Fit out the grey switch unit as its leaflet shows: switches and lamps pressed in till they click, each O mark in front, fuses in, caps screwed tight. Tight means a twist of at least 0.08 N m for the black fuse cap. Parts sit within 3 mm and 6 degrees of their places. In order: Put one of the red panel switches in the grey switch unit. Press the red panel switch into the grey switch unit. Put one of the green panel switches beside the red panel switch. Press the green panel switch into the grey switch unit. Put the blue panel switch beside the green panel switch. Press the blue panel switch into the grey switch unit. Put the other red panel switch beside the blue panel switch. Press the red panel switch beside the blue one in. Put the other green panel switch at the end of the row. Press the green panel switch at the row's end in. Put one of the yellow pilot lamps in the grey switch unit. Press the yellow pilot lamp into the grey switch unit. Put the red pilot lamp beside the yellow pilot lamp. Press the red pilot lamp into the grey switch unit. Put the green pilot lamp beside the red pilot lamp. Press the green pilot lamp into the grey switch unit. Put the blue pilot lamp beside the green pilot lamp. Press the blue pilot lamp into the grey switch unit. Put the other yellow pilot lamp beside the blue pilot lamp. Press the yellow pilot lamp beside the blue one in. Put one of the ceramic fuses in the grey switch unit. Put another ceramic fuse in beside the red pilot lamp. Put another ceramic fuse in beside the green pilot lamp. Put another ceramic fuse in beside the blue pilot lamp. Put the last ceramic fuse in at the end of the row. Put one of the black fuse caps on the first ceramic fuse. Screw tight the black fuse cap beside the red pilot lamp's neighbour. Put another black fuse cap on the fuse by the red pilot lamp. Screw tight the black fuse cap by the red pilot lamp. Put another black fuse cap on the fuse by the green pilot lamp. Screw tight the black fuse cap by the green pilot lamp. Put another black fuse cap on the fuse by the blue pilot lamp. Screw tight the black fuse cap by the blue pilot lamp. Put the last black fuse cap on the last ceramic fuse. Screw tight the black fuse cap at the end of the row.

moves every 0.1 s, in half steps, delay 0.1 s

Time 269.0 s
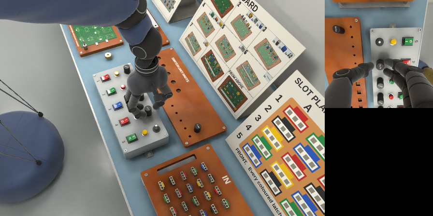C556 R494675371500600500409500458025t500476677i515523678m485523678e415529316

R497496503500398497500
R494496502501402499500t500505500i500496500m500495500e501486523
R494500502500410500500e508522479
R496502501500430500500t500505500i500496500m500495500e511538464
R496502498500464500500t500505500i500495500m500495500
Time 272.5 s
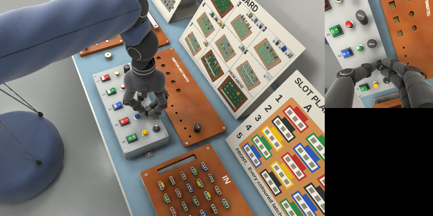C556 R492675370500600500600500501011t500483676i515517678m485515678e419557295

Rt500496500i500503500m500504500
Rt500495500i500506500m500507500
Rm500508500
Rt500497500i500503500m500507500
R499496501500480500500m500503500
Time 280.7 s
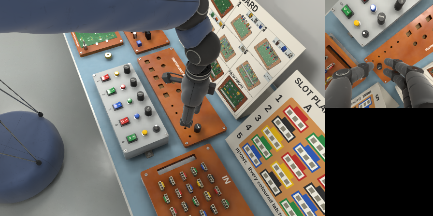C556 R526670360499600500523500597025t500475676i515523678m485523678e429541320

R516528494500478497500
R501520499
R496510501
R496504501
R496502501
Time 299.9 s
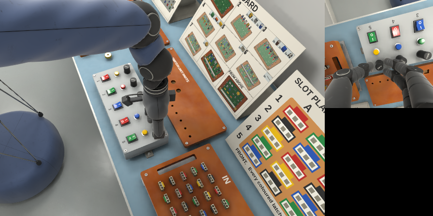C556 R500675355500600500470500595025t500476677i515523678m485523678e414539304

R500496503500396497500
R500496503501396499500
R500494503501398499500
R500496503501398499500
R497496503500396497500e503468543
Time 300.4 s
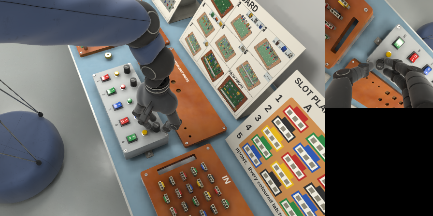C556 R501675356500600500408500539025t500476677i515523678m485523678e414532311

R497494503500396497500
R496494504499396499500
R496496504500398500500
R496500504501406499500e508500509
R496500501501422499500t500503500i500498500m500498500e506528468
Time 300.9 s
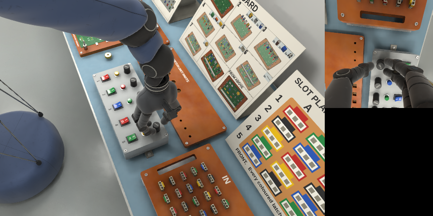C556 R500675357500600500415500447025t500476677i515523678m485523678e414522323

R496502498501452499500t500505500i500495500m500495500e507534462
R497498500500480500500t500505500
Rt500505500i500495500m500495500
Rt500505500i500495500m500495500
Rt500505500i500499500m500495500
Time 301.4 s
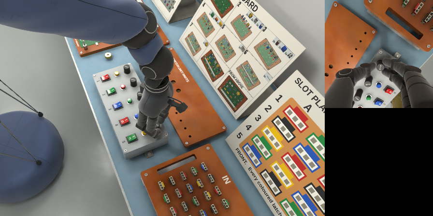C556 R500676357500600500442500419014t500482677i515519678m485518678e414525319

Rt500502500m500500499
Rt500507497i500493498m500495498
Rt500514493i500487495m500489495
Rt500515493i500486495m500487496
R497496500500502500500i500486495m500488496
R497496500500524500500t500514494
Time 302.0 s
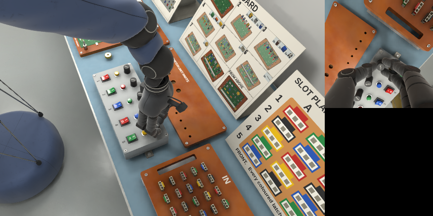C556 R500676357500600500442500419009t500485676i515517678m485515678e414525319

R497496500500552500500
R499496499500578500500t500516493m500488496
R499496499500596500500t500518491i500485494m500487495
R497496500500602500500t500521490i500483493m500485494
R497496500500604500500
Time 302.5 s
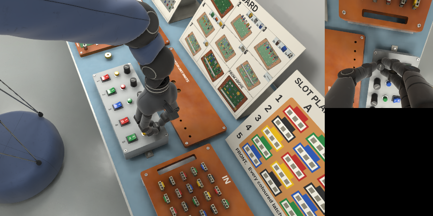C556 R501676356500600500408500460008t500485676i515517678m485515678e414530312

R496496498500604500500i500483493
R494496500500604500500
R494496500500604500500
R493496501500604503500
R493496501500602503500
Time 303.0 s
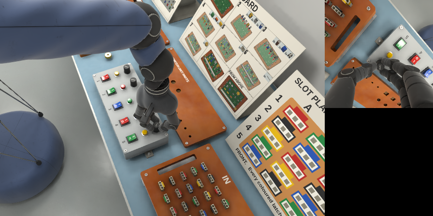C556 R501676355501600500415500552007t500485676i515516678m485513677e414541302

R491496502499600501500
R491496502500600500500
R491496505500600500500
R491496505500598500500
R493496507500598503500
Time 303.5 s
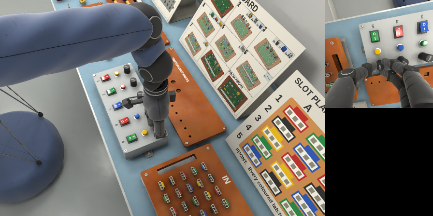C556 R500676355501600500491500600007t500484676i515515678m485513677e415551294

R493496507500598503500
R493496507500598500500
R494496508500598500500
R494496508501598501500
R495496510501600501500
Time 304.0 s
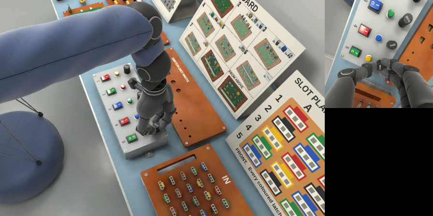C556 R499676355501600500574500568007t500485676i515515678m485513677e415559290

R495496510500594500500e505502503
R498496507500584500500t500522489i500489495e501464523
R498494504500562500500t500513494i500496498m500490496e500454527
R498494504500532500500t500501500i500502501m500497500
R500494500t500498500i500504501m500498499
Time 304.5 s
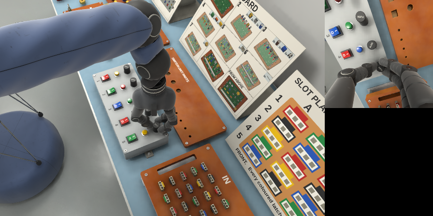C556 R499676356500600499600500497007t500485676i515509676m485519678e416556293

R499494499t500497500i500506501m500499499
Rt500497500i500507501m500500499
Rt500494500i500511501m500504500
Rt500493500i500511501m500505500
Rt500496500i500507501m500503500
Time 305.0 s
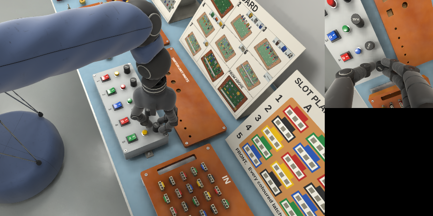C556 R499676356500600500600500493017t500480677i515516677m485521678e415555293

Rt500498500i500504501
R497490500t500498500i500503501m500502500
R497484500i500502500
R497472503i500502500
R497464503t500497500i500502500m500502500
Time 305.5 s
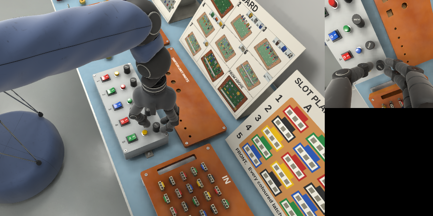C556 R499674356500600500600500493029t500474677i515525678m485525678e415554293

R493450504t500489500i500511500m500510500
R486442505t500482500i500518500m500518500e481458512
R477434510t500483500i500518500m500518500e473436521
R469428514e469442517
R464430516e470464502
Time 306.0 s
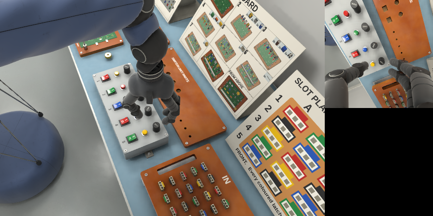C556 R497662357501600500600499493060t500458677i515540678m485540679e410544295

R459436514501500501500e472474498
R461442516e471462507
R462450517e469450519
R466462516e476462516
R472474511e486482505
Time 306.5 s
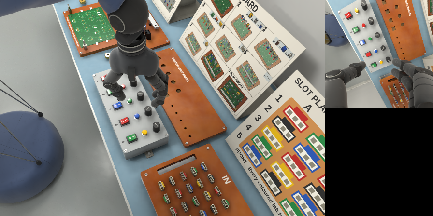C556 R486645362501600500600499493070t500453677i515545678m485546678e399531297

R484482506
R490490504
R493494504
hold
hold
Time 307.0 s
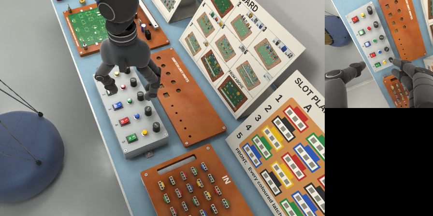C556 R483642363500600500600500493070t500453677i515545678m485546678e397529297

R497496500
hold
hold
hold
hold
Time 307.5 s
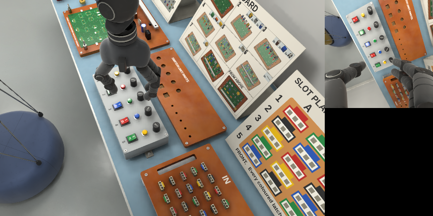C556 R483642363500600500600500493070t500453677i515545678m485546678e397529297

hold
hold
hold
hold
hold
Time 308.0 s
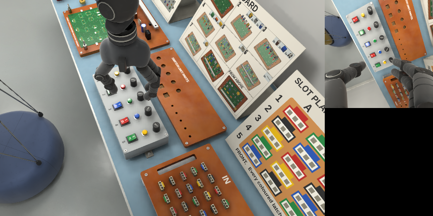C556 R483642363500600500600500493070t500453677i515545678m485546678e397529297

done
